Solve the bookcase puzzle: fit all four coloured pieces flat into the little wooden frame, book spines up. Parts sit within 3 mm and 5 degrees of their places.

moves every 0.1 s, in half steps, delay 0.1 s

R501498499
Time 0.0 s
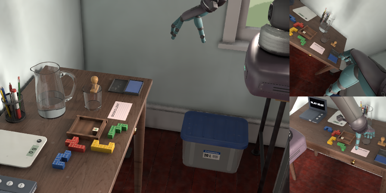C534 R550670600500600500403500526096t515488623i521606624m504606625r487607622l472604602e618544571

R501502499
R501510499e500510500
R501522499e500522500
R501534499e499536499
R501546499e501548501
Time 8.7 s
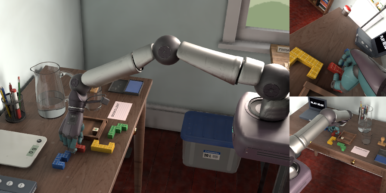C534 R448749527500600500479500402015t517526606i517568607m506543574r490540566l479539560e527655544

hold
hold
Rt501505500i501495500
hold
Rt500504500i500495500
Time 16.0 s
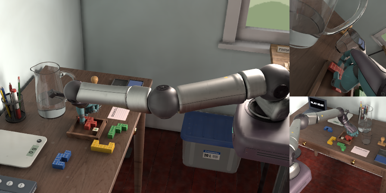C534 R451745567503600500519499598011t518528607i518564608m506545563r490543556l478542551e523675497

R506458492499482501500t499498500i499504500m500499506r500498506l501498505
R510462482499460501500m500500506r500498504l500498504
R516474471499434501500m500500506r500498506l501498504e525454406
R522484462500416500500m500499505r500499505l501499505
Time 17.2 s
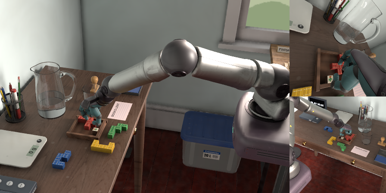C534 R459740553501600501420501560016t517525607i517569608m506543574r490540566l479539559e532627497

R513492468501432501500
R512492466501430501500
R513492462499422501500
R515492458499412501500
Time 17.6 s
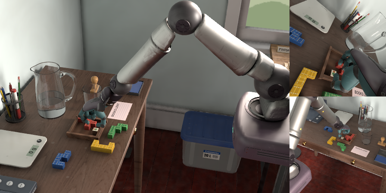C534 R461740549501600502405500532016t517525607i517569608m506543574r490540566l479539559e536617521

R518492455497402503500
R521492452497396503500
R523496452496392501500e547552638
R523498452497390500500
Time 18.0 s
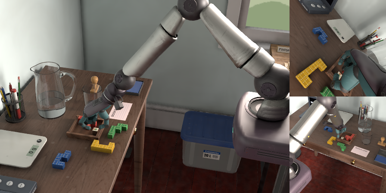C534 R464738541499600502403500475016t517525607i517569608m506543574r490540566l479539559e547620556

R526500452496390499500
R526502452497390497500
R528504454497394497500
R526506455499400499500
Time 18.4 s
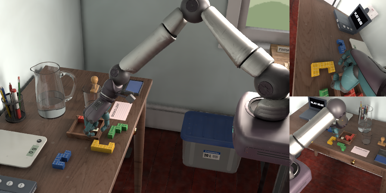C534 R467738533499600501434500425016t517525607i517569608m506543574r490540566l479539559e549628565

R525510459499412499500
R520516466499426499500
R514520478499448499500
R509524486499466499500
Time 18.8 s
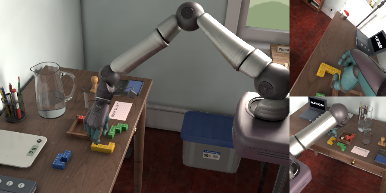C534 R470740528499600500468500405016t517525607i517569608m506543574r490540566l479539559e546634566

R506518492
hold
hold
hold
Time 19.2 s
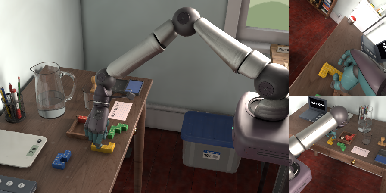C534 R471743527500600500479500402016t517525607i517569608m506543574r490540566l479539559e543639565

hold
R501514501
R501528501
R501534501
R500530500
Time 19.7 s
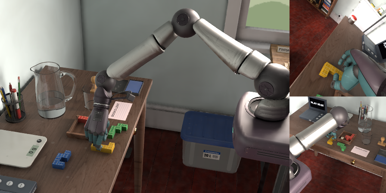C534 R471746527500600500479500402016t517525607i517569608m506543574r490540566l479539559e542641566

R501520499
R503512500
hold
R503502500
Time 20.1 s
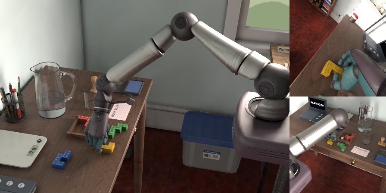C534 R470749527500600500479500402016t517525607i517569608m506543574r490540566l479539559e542643566

hold
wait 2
Rt500505500i500494500
hold
Ri500494500
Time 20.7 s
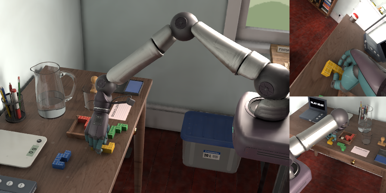C534 R470749527500600500478500402012t517528607i517566608m506543574r490540566l479539559e542643566

Ri501494500
Rt500501500i501494500
Rt500498499i500498498
Rt500502498i500497497m500500498r500500499l500501499
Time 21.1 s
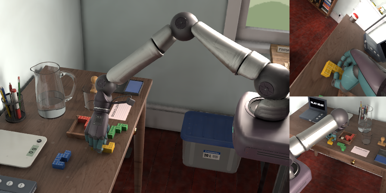C534 R470749527500600500478500402008t517529607i518560609m506543574r490540566l479539559e542643566

Rt501506497i501495496m500500497r500500497l500500497
R503496500m500500497l501500497
R503482500t500507498i501493497m500500497r500500497l501500497
R503464500t500506498m500500497r500500497l501501497
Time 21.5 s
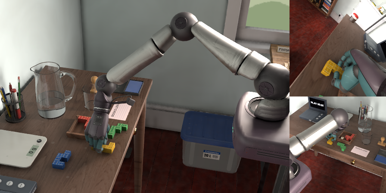C534 R471749527500600500479500402007t518531606i518561608m506543571r490540563l479539557e542643566

R500446500i502492497m500500497
R500436503500502500500m500500497r500500497l500500498
R487440515500522500500m500500497l500500498
R474452528500544500500m500500497r500501497
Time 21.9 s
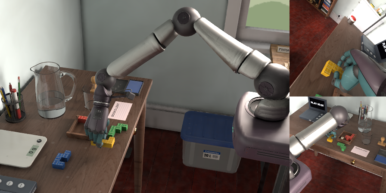C534 R470741527500600500478500402006t518531607i519561609m506544567r490540559l479540554e543638565

R458470546500570500500
R447482557500588500500m500501498l500501499
R441492566500602500500t500505497m500501498r499501499
R438496568500608500500
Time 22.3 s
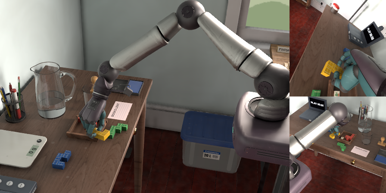C534 R464736534500600500445500417007t518531607i519561609m506544564r490541557l479540552e546632566

R437498570500610500500
R437498570501610501500r500501499l500501499
R437498570501608501500
R438498566501604501500
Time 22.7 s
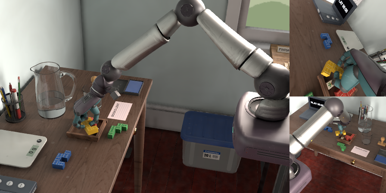C534 R454737544501600499408501462007t518531606i519561609m506545563r490542556l478541551e545627560

R445502559501592501500
R454506547503576503500
R466512533503554503500
R478516521503536503500
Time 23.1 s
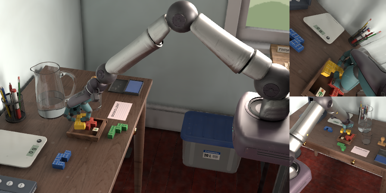C534 R446738553501600499400501509007t518531606i519561609m506545563r490542556l478542551e537625542

R489512511
hold
hold
R501500501
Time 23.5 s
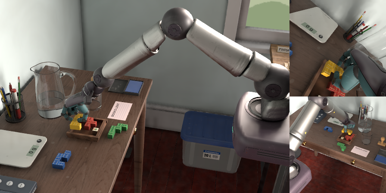C534 R443740555500600500402500521007t518531606i519561609m506545563r490542556l478542551e533627533

hold
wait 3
R503502500504502501500
R503506503507504504500
R504508501
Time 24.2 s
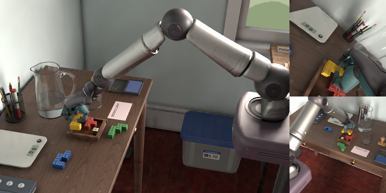C534 R443740555499600501402499521007t518531606i519561609m506545563r490542556l478542551e532627533

R504508501503504503500
R503508503
R501510501
R506508503
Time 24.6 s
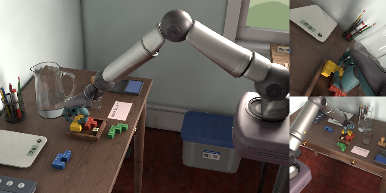C534 R443742556498600503403497523007t518531606i519561609m506545563r490542556l478542551e532628531

R510506504
hold
R507502504
R504504501
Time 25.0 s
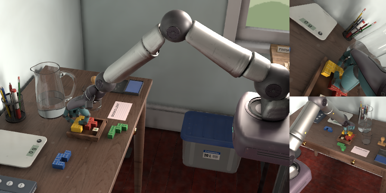C534 R444743556498600503403497523007t518531606i519561609m506545563r490542556l478542551e532628533

R503508500
R500508500
R499508499
R499508499
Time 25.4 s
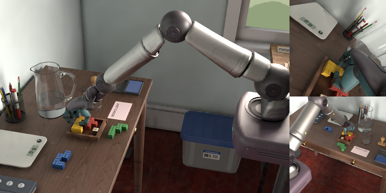C534 R444744556498600503403497523007t518531606i519561609m506545563r490542556l478542551e531629533

hold
R503504500
R503502500
hold
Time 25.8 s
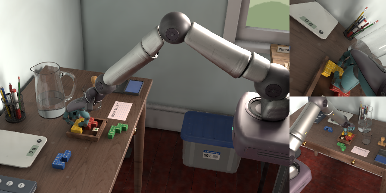C534 R444745556498600503403497523007t518531606i519561609m506545563r490542556l478542551e531630533

hold
hold
hold
R501496501t501502499i500495498
Rt500499500i500499500
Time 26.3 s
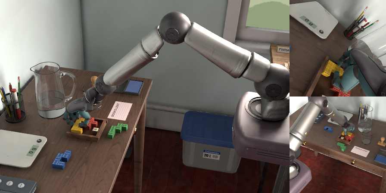C534 R444746556498600503403497523007t518531607i519561609m506545563r490542556l478542551e531630533

R501494501t500498500i500502500
R503492500t499496501i500504500
R503478500t499490500i499512499m500499503r500499502l500499501
R501464499t497484505i497522505m500500506r500497503l501497503
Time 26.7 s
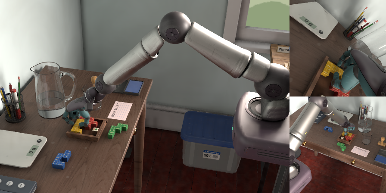C534 R444745556498600503403497523012t518528607i519564609m506545563r490542556l478542551e531630533

R501448496500496500500t498482513i497526516m500499507r500499506l501498505
R500442489500490500500t498476516i498524515m500500506r500499504
R499450470500468500500t501483511m500500505r500500503l500500502
R497466448499446499500t501489503r500500502l500500502
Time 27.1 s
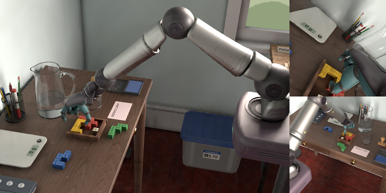C534 R444737554498600503402497518057t516499624i515599625m506544572r490540562l479539556e534624533

R494482425499422499500t500497500m500500502r500500502e526512592
R489488411499406499500t499498500r500500502e518534594
R487492401499396499500r500500502l500500502
R486494397499392499500r500500502
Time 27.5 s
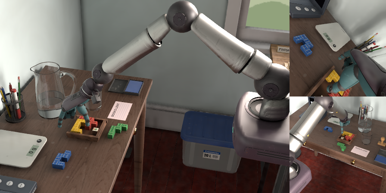C534 R443735543499600502402499480061t515495624i515599625m506544574r490540564l478539558e537625543

R487496395499392499500
R487498395499392499500l501500501
R489500397499394499500
R489502402497400497500
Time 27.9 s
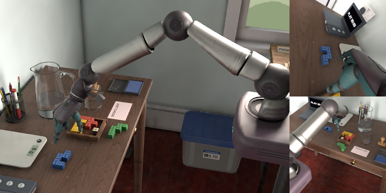C534 R440734525499600501434500425061t515495624i515599625m506544574r490540566l479539560e533639549

R493506415499412499500
R495512429499428499500
R499520450499448499500
R502522470499468499500
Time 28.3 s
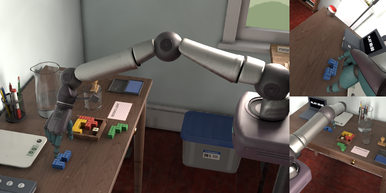C534 R438736514499600500469500405061t515495624i515599625m506544574r490540566l479539560e527651543

R503518486
R503510494500494500500
hold
hold
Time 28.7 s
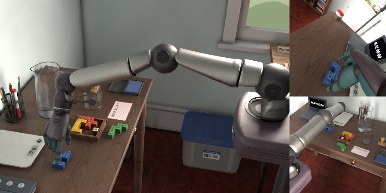C534 R438739511500600500479500402061t515495624i515599625m506544574r490540566l479539560e525659538

R503498500
hold
R503500500
R503514500
R503530500
R503536500
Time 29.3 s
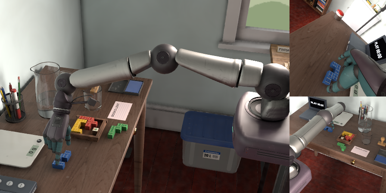C534 R438739511500600500479500402061t515495624i515599625m506544574r490540566l479539560e525660537

R503530500
R503520500
R501512501
hold
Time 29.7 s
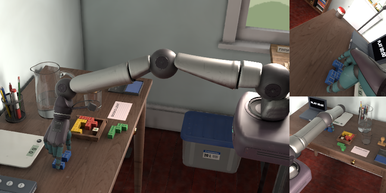C534 R438744511500600500479500402061t515495624i515599625m506544574r490540566l479539560e524664537

hold
hold
hold
Rt500505500i500495500
hold
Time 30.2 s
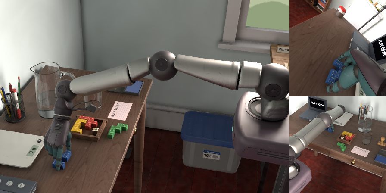C534 R438745511500600500479500402061t515495624i515598626m506544574r490540566l479539560e524665536

Rt500505500i500496500
Rt500505500i500496500
Rt500505498i500496499
Rt500504499i500499500
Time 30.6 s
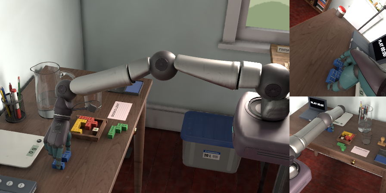C534 R438745511500600500479500402052t516501624i515593625m506544574r490540566l479539560e524665536

Rt500506501i500494501m500500499r500500499l500500499
Rt500511502i500488502m500500497r500500497l500500497
R504488501t500512501i500486501l501500497
R504472501t500515500i500485500m500500497r500500497
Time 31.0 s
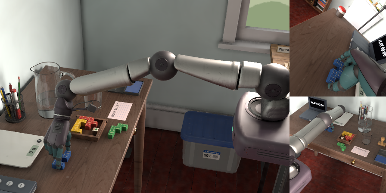C534 R438745511500600500479500402051t515502624i515592626m506544572r490540564l479539558e524665536

R504454501i501486500m500500497r500500497l501501497
R503442500m500500497
R506440506500510500500m500500497r500500497l500500498
R511446514500530500500m500500497r500500497l500500498
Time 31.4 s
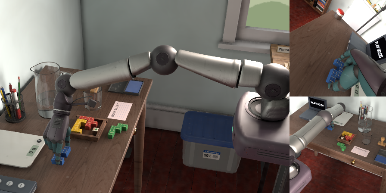C534 R438739511500600500479500402050t515503624i515592625m506544568r490540561l479540554e524661537

R517458529500554500500
R523474541500578500500m500500497r500501498l500501498
R528486551500592500500
R529494556500602500500
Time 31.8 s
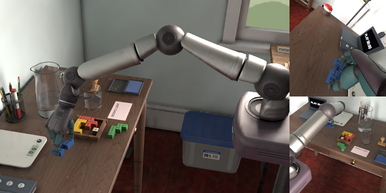C534 R440733515500600501452501412050t515503624i515592625m506544565r491540558l479540552e529646544

R530496557499606501500m500501498r499501499l500501499
R530498557499608501500
R530500557500608500500
R530500557500608500500r500502499
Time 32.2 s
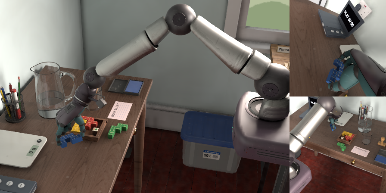C534 R445733524501600500409500459051t515503624i515592625m506545562r490541557l478541551e537625544

R527498557501606501500
R527496557501604501500
R525494554503600500500
R522494551503594500500
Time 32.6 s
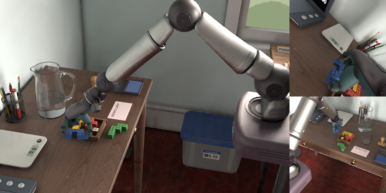C534 R450734533501600499401501514051t515503624i515592625m506545562r490543556l478542551e536617522

R521492547503590500500
R521492547504590501500e489586285
R521490547504594501500
R521490547504598501500
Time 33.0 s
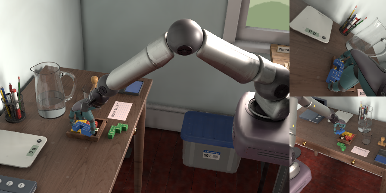C534 R453734541501600499416502555051t515503624i515592625m506545562r490543556l478542551e535622498

R519488546504602501500
R522492548503606500500
R523496550503606500500
R526500550503604500500
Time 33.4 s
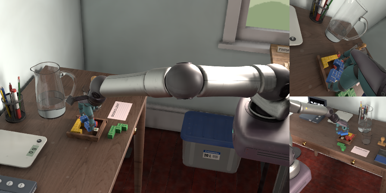C534 R456733548500600499457501590051t515503624i515592625m506545562r490543556l478542551e534642475

R525504546503594500500
R523508541501582499500
R518514533500564500500t502514500
R514520523500544500500
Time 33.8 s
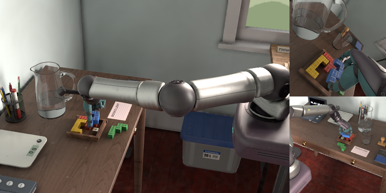C534 R459734556500600500510500599051t515503624i515592625m506545562r490543556l478542551e529659478

R508520514500524500500
hold
R503506503500504500500
hold
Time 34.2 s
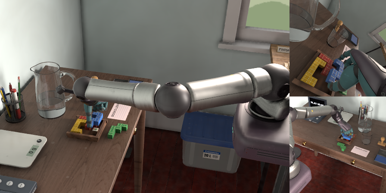C534 R460736558500600500520500598051t516503624i515592625m506545562r490543556l478542551e528662480

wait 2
R504498501499500499500t499514500
R504500501494498497500
R507502502490496496500
R507504502486496497500e493490518
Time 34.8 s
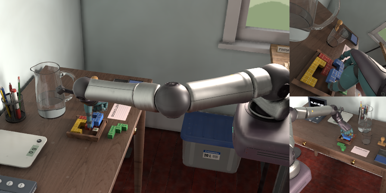C534 R460736558501600500521500598051t516503624i515592625m506545562r490543556l478542551e528662481

R507504504484498498500
R507504504487500501500
R504504504
R503504503496500501500
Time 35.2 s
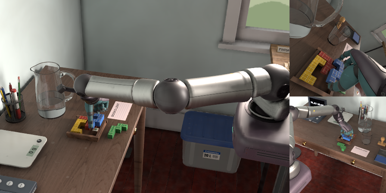C534 R461737558502600492520507598051t515503624i515592625m506545562r490543556l478542551e527660483

R501504501
R500504503
R499502501
R497500503
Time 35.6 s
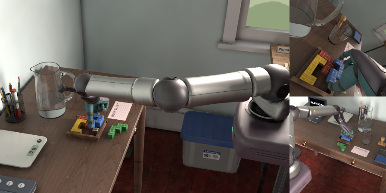C534 R461738558502600491520509598051t515503624i515592625m506545562r490543556l478542551e527660484

R496498501
hold
hold
R500498500503500500500
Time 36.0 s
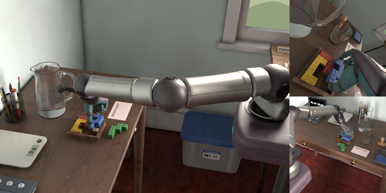C534 R460739558502600491520509598051t515503624i515592625m506545562r490543556l478542551e526660485

R503500500506500500500
R503500497510500499500
R501502496513500499500
R500502494513500499500
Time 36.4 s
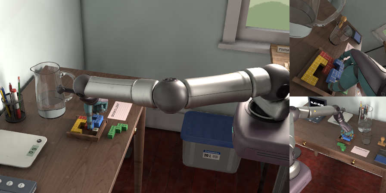C534 R460739558502600493520507598051t515503624i515592625m506545562r490543556l478542551e527661484

R500504494511500497500
hold
R501502499
R501504499
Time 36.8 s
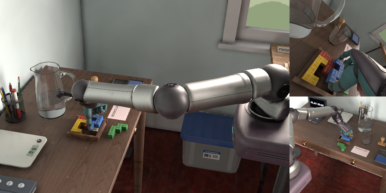C534 R460739557503600499520500598051t515503624i515592625m506545562r490543556l478542551e527664482

R503508500
R503512500
R504512501
hold
